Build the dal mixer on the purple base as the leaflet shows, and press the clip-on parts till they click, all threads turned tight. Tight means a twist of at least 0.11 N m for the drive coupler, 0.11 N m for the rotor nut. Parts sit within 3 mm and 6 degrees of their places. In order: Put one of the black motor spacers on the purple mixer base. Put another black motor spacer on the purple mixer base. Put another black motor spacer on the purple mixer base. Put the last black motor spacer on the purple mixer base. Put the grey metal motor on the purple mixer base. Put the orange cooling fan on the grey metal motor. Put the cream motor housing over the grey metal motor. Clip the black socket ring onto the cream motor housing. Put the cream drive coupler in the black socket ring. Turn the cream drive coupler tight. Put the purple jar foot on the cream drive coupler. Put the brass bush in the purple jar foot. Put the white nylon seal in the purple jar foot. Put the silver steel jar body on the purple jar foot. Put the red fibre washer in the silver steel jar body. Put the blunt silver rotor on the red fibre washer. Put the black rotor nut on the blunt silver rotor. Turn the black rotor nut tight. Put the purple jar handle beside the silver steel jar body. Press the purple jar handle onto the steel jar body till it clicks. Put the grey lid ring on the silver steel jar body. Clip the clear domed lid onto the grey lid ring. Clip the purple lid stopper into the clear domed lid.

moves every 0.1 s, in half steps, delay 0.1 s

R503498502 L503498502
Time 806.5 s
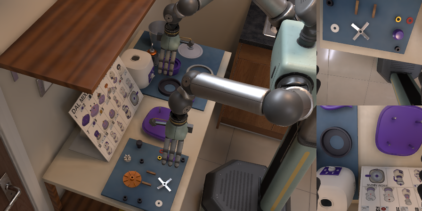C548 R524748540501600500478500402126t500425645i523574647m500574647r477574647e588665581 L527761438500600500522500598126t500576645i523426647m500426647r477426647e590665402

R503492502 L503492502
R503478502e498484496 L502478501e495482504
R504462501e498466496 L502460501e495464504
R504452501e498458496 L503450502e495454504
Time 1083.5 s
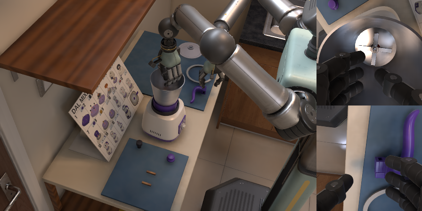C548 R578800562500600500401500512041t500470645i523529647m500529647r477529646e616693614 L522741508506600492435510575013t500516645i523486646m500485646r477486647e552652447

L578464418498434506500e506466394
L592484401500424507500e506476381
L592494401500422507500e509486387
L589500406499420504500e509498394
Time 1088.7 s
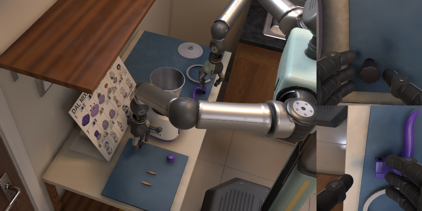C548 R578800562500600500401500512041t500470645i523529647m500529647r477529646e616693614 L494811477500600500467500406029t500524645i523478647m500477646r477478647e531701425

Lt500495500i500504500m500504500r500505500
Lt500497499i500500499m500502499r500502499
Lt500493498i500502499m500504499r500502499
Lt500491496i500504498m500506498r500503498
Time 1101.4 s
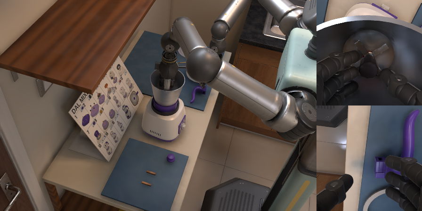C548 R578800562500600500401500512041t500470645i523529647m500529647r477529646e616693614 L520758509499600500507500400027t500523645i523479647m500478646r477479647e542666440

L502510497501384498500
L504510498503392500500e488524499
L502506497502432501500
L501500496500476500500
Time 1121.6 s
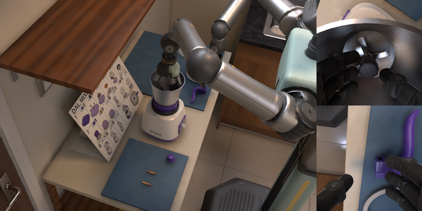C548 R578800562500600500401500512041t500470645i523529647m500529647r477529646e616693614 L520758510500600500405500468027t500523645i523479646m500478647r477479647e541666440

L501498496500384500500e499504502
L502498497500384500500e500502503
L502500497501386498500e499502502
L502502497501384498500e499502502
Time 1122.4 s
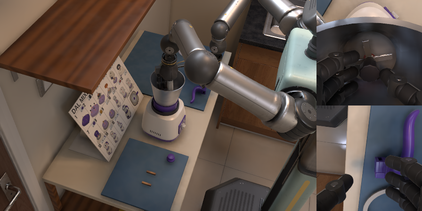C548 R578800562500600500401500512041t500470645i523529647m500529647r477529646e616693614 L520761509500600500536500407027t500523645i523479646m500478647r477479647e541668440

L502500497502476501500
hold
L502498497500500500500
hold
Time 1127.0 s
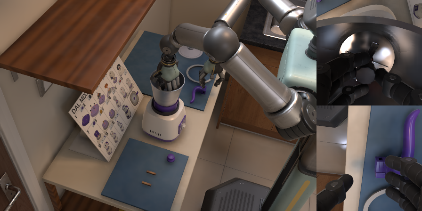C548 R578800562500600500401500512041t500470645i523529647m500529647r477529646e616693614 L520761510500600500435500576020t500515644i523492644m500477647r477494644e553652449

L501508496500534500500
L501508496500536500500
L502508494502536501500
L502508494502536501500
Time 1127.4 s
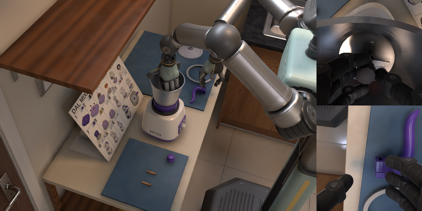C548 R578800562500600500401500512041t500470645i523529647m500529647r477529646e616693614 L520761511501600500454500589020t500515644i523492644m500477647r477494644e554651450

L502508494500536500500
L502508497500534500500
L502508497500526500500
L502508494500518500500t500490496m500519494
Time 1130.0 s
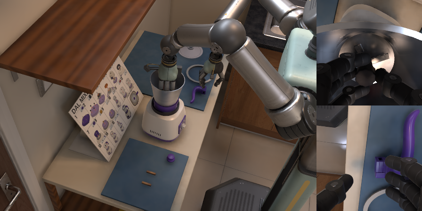C548 R578800562500600500401500512041t500470645i523529647m500529647r477529646e616693614 L520762511500600500506500600020t500515644i523493643m500477648r477495643e557649452

L502504497e490510500
L503502500e487512498
L502500501i500501500m500522492r500501500e490512497
hold
hold
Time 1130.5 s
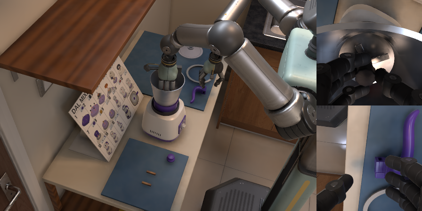C548 R578800562500600500401500512041t500470645i523529647m500529647r477529646e616693614 L520762511500600500506500600020t500515644i523493643m500477648r477495643e556650451

hold
Lt500488496
hold
hold
Lt500490496i500499500r500499500e490510497
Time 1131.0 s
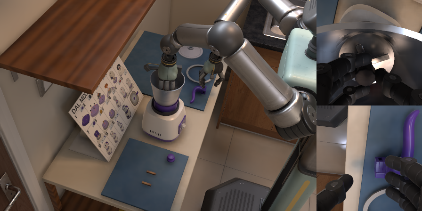C548 R578800562500600500401500512041t500470645i523529647m500529647r477529646e616693614 L520761511500600500506500600020t500515644i523494643m500477648r477495643e556650451

L502500501t500490497m500520493
L503500502t500491497i500498501r500499501e488514499
L505500503m500521492e488514499
L505500503e488514499
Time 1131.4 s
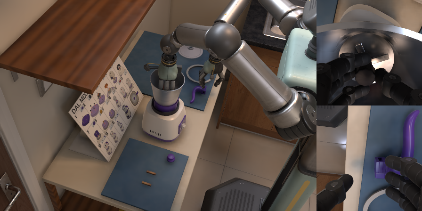C548 R578800562500600500401500512041t500470645i523529647m500529647r477529646e616693614 L520761511500600500506500600020t500515644i523492644m500477648r477494644e554652450

Lt500492497e490512500
L503500502m500520493r500499500
Li500499500m500518494
Lt500493498e493510500
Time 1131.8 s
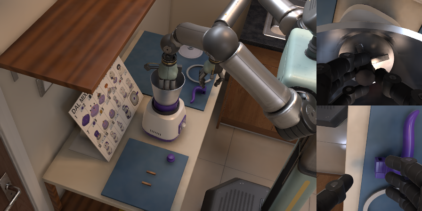C548 R578800562500600500401500512041t500470645i523529647m500529647r477529646e616693614 L520761512500600500506500600020t500515644i523492644m500477648r477494644e553653450

L503500500m500520493
L501500498m500521493e490512497
L502500497e488512496
L501500496e489512495
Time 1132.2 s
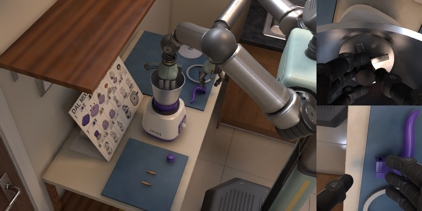C548 R578800562500600500401500512041t500470645i523529647m500529647r477529646e616693614 L520761512500600500506500600021t500515644i523491644m500477648r477493644e551654449

Le491512496
L501500496
hold
Lm500519493
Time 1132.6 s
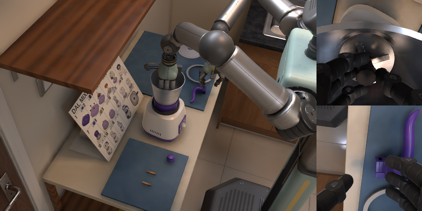C548 R578800562500600500401500512041t500470645i523529647m500529647r477529646e616693614 L520761512500600500506500600020t500516645i523491644m500478648r477493644e550656447

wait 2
Le490512497
L499500494
L499500492e489514495
Le491514496
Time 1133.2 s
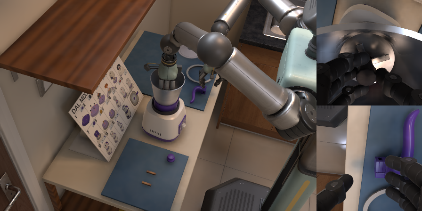C548 R578800562500600500401500512041t500470645i523529647m500529647r477529646e616693614 L520761511500600500506500600021t500516645i523491644m500478648r477493644e548657446

hold
hold
L500500493
hold
hold
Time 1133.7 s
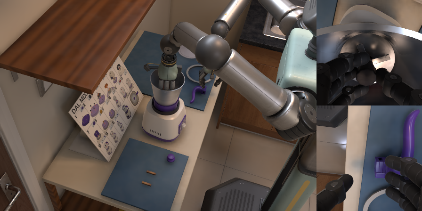C548 R578800562500600500401500512041t500470645i523529647m500529647r477529646e616693614 L520761511500600500506500600021t500517645i523491644m500478647r477493644e548658445

L499500494
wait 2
Lt500493497m500513495
Lt500498499m500505499
Lt500501500m500499500
Li500499500r500499500
L501500496i500498500m500499500r500498500
Lt500501500m500499500
Lt500503500i500496501m500497500r500495501
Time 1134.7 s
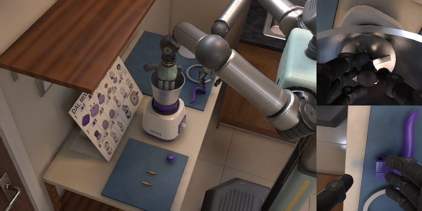C548 R578800562500600500401500512041t500470645i523529647m500529647r477529646e616693614 L520762511500600500506500600024t500519645i523490644m500477648r477493644e547658445

Lt500505499i500493501m500496499r500489501
Lt500505500i500492502m500498499r500486502
Lt500503500i500493502m500501500r500490502
R500498497 L502496497t500501500i500495501m500503499
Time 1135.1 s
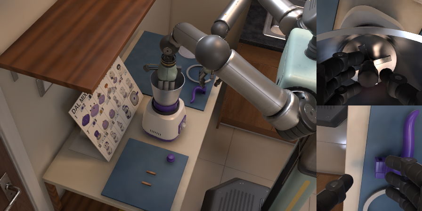C548 R578800562500600500401500512041t500470645i523529647m500529647r477529646e616693614 L520762510500600500506500600031t500523645i523482646m500474647r477480646e547658445

R487496494 L502486497i500496501m500504500
R469494488 L502470497i500496501
R440496482 L500444497m500502500
R419500477 L500422497i500499500
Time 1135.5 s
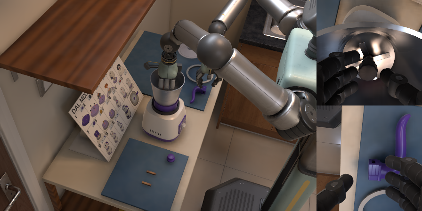C548 R571800560500600500401500512041t500470645i523529647m500529647r477529646e611693611 L520755510500600500506500600028t500523645i523478647m500478647r477479646e549655444

R427502478 L502408497
R452502485 L510408493500506500500
R479500492 L540424475499524502500
L572450453499544502500
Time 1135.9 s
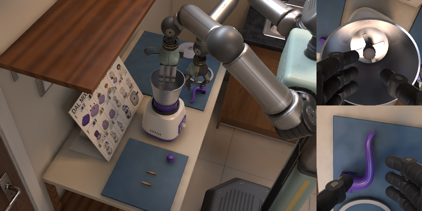C548 R559800557500600500401500512041t500470645i523529647m500529647r477529646e603693606 L521739509500600500510500599028t500523645i523478647m500478647r477479646e555648442

R504496498 L590476439500558500500
Re495492494 L590494436498560499500
L569504448498546499500
R498500499 L544504470500530497500
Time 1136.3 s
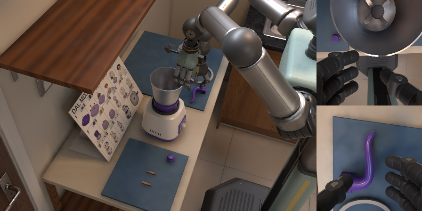C548 R560800557500600500401500512041t500470645i523529647m500529647r477529646e602692605 L541734496499600500551501586028t500523645i523478647m500478647r477479646e562638426

L519502487500514497500
L508500496
L503498500500500500500
hold
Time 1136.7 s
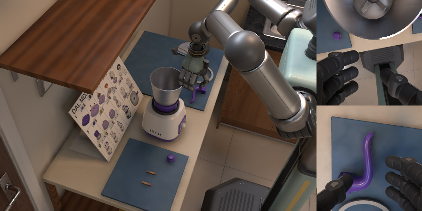C548 R559800557500600500401500512041t500470645i523529647m500529647r477529646e602692605 L543735495500600500557500582028t500523645i523478647m500478647r477479646e563638424

hold
hold
hold
hold
R503498500
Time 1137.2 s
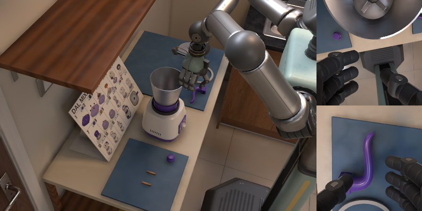C548 R559800557500600500401500512041t500470645i523529647m500529647r477529646e602692605 L543735495500600500557500582028t500523645i523478647m500478647r477479646e563638424

R503498500
hold
hold
R502510497t500504500i500497500m500496500r500497500
R503522495t500505500i500495500m500495500r500495500
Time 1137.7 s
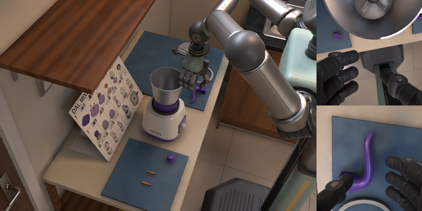C548 R560800557500600500401500512041t500470645i523529647m500529647r477529646e602692605 L543735495500600500557500582028t500523645i523478647m500478647r477479646e563638424

R503538495500498500500t500505500m500495500
R503550495t500502500i500499500m500499500r500499500
R502552497t500509498i500496499m500495499r500496499e489546495
R501544498t500501500i500499500m500499500r500501500e496548499
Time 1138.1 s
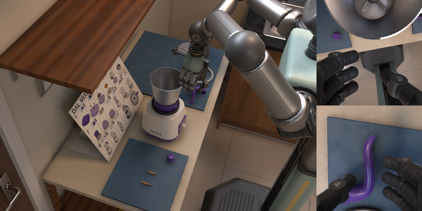C548 R560810557500600500401500511032t500474645i523525646m500524647r477525646e600700604 L543735495500600500557500582028t500523645i523478647m500478647r477479646e563638424

R502530497t500506498i500496499m500496499r500497499e499536502
R503514500t500498501i500500501m500501501r500500501
Rm500501501
Rm500501500 L502500497
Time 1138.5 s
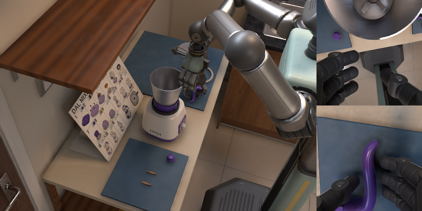C548 R560815556500600500401500511027t500478644i523523646m500522647r477523646e600705605 L543735495500600500557500582028t500523645i523478647m500478647r477479646e563638424

hold
hold
Rt500504500i500496500m500496500r500496500 Lt500504500i500497500m500497500r500496500
Rt500507500i500492500m500492500r500493500 Lt500507500i500493500m500493500r500492500
Rt500510500i500489500m500489500r500490500
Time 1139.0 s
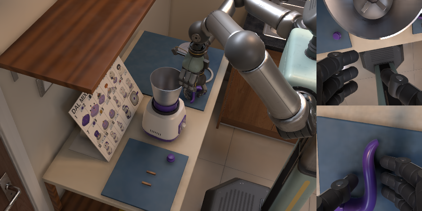C548 R560815556500600500401500511023t500479645i523520647m500519647r477521647e600704605 L543735495500600500557500582033t500526645i523475647m500476647r477475646e562638424

Rt500505500i500494500m500495500r500494500
Rt500505500i500494500m500495500r500494500
Rt500504498i500498499m500498499r500498499
Rt500512495i500494497m500493497r500494497
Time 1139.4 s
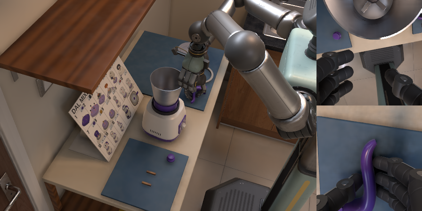C548 R560815556500600500401500511013t500483645i523513647m500514647r477514647e600704605 L543735495500600500557500582041t500530645i523471647m500471647r477471646e562638424

R501500498t500519491i500491496m500490496r500491496
R501492498t500520491i500490496m500489496r500491496 L504496505
R501480498t500520490i500490496m500488495r500490496 L504492518
R501460496497490505500 L506490543
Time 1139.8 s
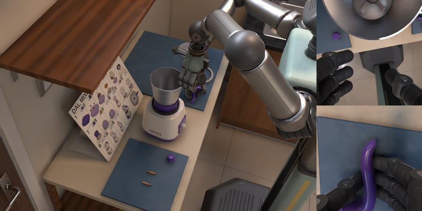C548 R560814556500600500401500511011t500485644i523512646m500514646r477513646e600704605 L543735496500600500557500582041t500530645i523471647m500471647r477471646e563638424

R502440494494472513500 L512492577e507500576
R501434491488454521500 L515494604
R501444488483442527500 L516492619
R499452487481436531500e582488546 L516492619
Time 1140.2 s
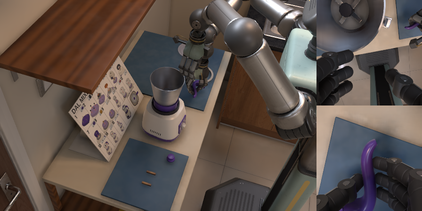C548 R559801554487599489403485481010t500485644i523512646m500514646r477513646e612698613 L545733517500600499557500582041t500530645i523471647m500471647r477471646e565639444

R498458486481434533500 L513494612
R497458483483434534500 L509496587
R498458482486434537500 L507496556
R497456480489436544500 L503496527
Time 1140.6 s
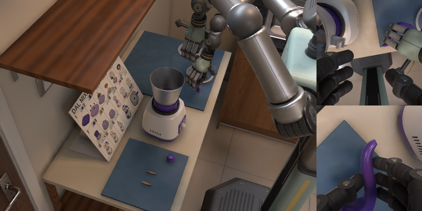C548 R558792551472590467430457442010t500485644i523512646m500514646r477513646e630699621 L547732538500600499557501582041t500530645i523471647m500471647r477471646e570643463

R498458482491440547500 L503498507
R498458482493442551500
R497460483495444555500
R498462486498448558500
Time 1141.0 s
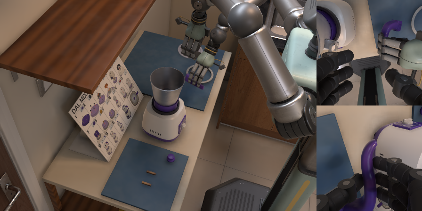C548 R557784547461577449474438426010t500485644i523512646m500514646r477513646e643702623 L547732539500600500557500582041t500530645i523471647m500471647r477471646e570643464

R498462486500452559500
R497462483500454562500e539512503 L501498496
R497460480503456566500e530506499
R497460480505462570500
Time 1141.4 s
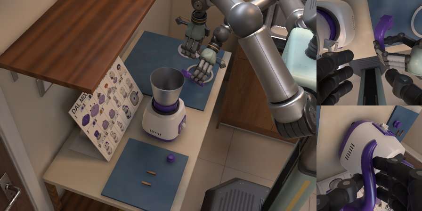C548 R556774544450553431536441428010t500485644i523512646m500514646r477513646e656706624 L547732539500600500557500582041t500530645i523471647m500471647r477471646e570643464

R497462480506468571500
R498464482506472571500
R497464483508476572500
R496466482507480573500
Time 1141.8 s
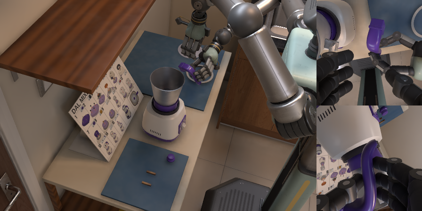C548 R555765540444528422574474438010t500485644i523512646m500514646r477513646e659709624 L547732539500600500557500582041t500530645i523471647m500471647r477471646e570643464

R497466480506480571500
R497472483506484558500
R498480486503488541500
R499488492501494523500
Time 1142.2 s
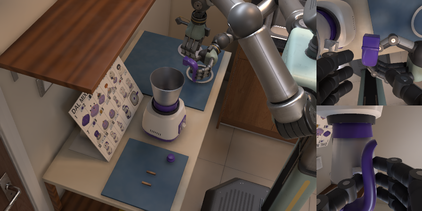C548 R554759537446507416584510447010t500485644i523512646m500514646r477513646e655712624 L547732539500600500557500582041t500530645i523471647m500471647r477471646e570643464

hold
hold
hold
L500506497t500499500i500501500m500501500
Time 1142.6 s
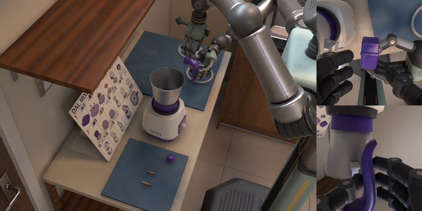C548 R554758537446505416584514447010t500485644i523512646m500514646r477513646e654713624 L547732539500600500557500582041t500530645i523471647m500471647r477471646e570643464

L497518498503500500500t500496499i500503499m500503499r500502500
L496532499504500501500t500499500i500501500m500501500r500501500
L494542498506500502500t500498500i500502500m500501500r500501500
L497542498t500501500i500499500r500501500
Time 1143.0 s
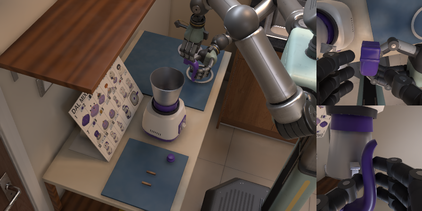C548 R554759537446505416584513447010t500485644i523512646m500514646r477513646e654713624 L546737540500600502557499582038t500529645i523473646m500473646r477472646e568645464

L501534498
L502524497
L502514497
hold
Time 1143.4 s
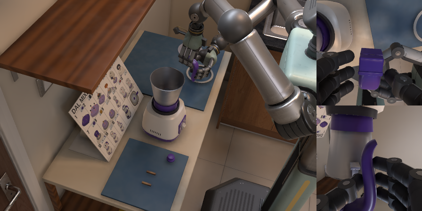C548 R554759537446505416584513447010t500485644i523512646m500514646r477513646e654713624 L546744540499600503557498582039t500529645i523472646m500473647r477473646e564649464

L502500497i500501500
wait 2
Lt500499500i500501500m500502500r500501500
Lt500495500i500504500m500505500r500505500
Lt500492500i500508500m500508500r500508500
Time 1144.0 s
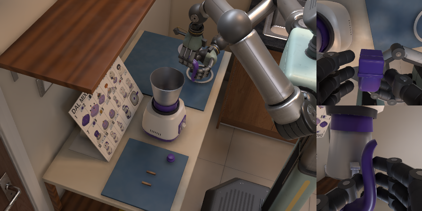C548 R554759537446505416584513447010t500485644i523512646m500514646r477513646e654713624 L546744540499600503557498582038t500529645i523473646m500474647r477473646e564649464

Rt500519491i500491497m500487495 Lt500489500i500510500m500510500r500511500
Lt500489500i500511500m500510500r500510500
Lt500494498i500502499m500503499r500502499
Lt500482492i500506497m500509496r500506497
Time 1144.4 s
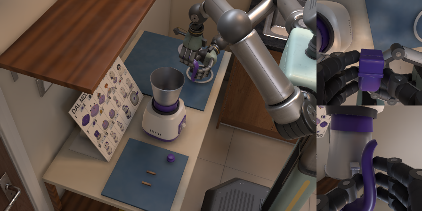C548 R554759537446505416584513447010t500485644i523513646m500514646r477513646e654713624 L546744540499600503557498582026t500524646i523481647m500480648r477481647e564649464

Lt500471485i500512494m500514493r500512494
Li500513494m500516493r500513494
Lt500471485i500516494m500519493r500516494
Lt500471486
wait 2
Rt500510496i500495498m500493497r500495498
Rt500501500i500499500m500499500r500499500
Rt500499500i500501500m500501500r500501500
